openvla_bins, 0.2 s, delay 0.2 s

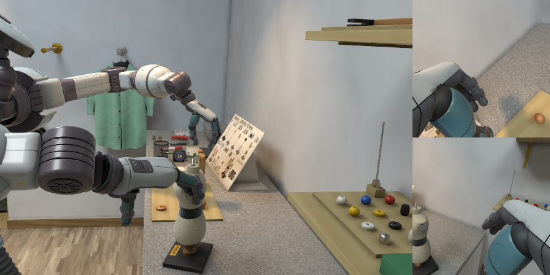R -94 137 784, 8 69 72, 92 -33 22, 119, tips 21 -14 152, 30 130 154, 6 130 155. L -11 17 1551, -5 97 25, -99 -8 10, 39, tips 21 -28 153, 34 -87 155, 9 -87 155. Base. Camera 660, 5 -97 -25

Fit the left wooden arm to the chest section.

128 128 128 128 128 128 255 128 128 128 128 128 128 128 128 128 129 131 149 128 128 128 81 128 128 128 128 128 128 128 128 128 128 128 128
